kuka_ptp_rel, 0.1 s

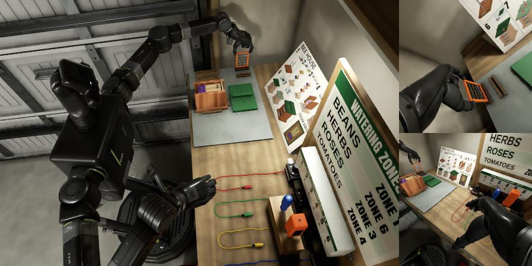R joints 92 71 -62 124 -73 67 -136, 368 -164 257, -19 46 -87, 92 39 0, 96, tips 15 -12 123, 21 106 124, 4 106 125, -13 107 122, -28 104 102. L joints 109 66 -109 51 96 -53 -11, 554 650 132, -2 14 -99, -99 -14 0, 42, tips 15 -7 125, 15 -84 125, 6 -44 65, -10 -41 57, -22 -40 52. Torso joints 287. Base. Camera 486 -492 1015, -12 57 -81, 99 7 -9

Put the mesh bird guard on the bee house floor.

L: PTP_REL {A1 1.92, A2 1.76, A3 1.33, A4 3.04, A5 0.53, A6 -2.85, A7 -2.27}
L: GRIP(27.0)
L: SET_middle({middle_x 0.0, middle_y -1.0, middle_z -0.7})
L: SET_ring({ring_x -0.9, ring_y -0.8, ring_z -0.6})
